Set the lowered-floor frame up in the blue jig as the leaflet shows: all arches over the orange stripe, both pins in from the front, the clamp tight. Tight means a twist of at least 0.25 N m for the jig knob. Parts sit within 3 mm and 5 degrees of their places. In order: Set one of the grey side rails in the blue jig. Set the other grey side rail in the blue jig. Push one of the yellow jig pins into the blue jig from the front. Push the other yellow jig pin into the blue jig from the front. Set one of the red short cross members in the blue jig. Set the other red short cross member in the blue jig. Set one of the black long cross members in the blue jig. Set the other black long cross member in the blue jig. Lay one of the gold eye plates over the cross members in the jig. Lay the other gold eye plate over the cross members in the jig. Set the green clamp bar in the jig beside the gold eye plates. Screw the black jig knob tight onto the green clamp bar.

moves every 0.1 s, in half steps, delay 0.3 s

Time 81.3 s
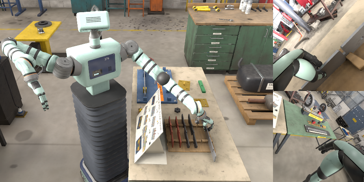C535 R389681483500600500558500419081t513490603i518589604m503590605e328640558 L619780540500600500400500502001t513469605i519456603m504455604e548714593

Li499517492m500510496
hold
L499496504
Lt504496499i503506497m503504497
Lt506494498i502510495m503506495
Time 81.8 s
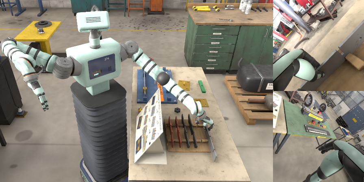C535 R389681483500600500558500418081t513490603i518589604m503590605e328640558 L619780540500600500400500502000t510466604i514454605m502453606e548714593

Lt508491497i501512494m503507494
Lt507486495i498514492m501508493
Lt505481493i496515492m500508495
Lt502479492i497515493m499507497
Lt501474489i497513494m499506499
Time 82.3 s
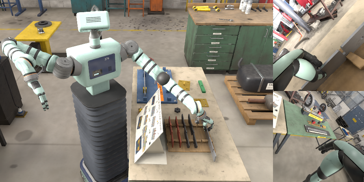C535 R389681483500600500558500419081t513490603i518589604m503590605e328640558 L619780541500600501400500502001t515470605i520457603m505456603e548714594

Lt500471487i498514494m499505501
Lt500470486i500515493m498504501
Lt501470486i500516492m498505501
Lt502469485i501517491m500506498
hold
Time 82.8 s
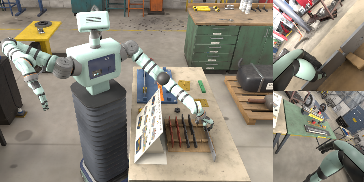C535 R389681483500600500558500418081t513490603i518589604m503590605e328640558 L619780540500600500400500502000t512469605i517456604m503456605e548714594

hold
hold
hold
L500494503
L500490503
L499486504
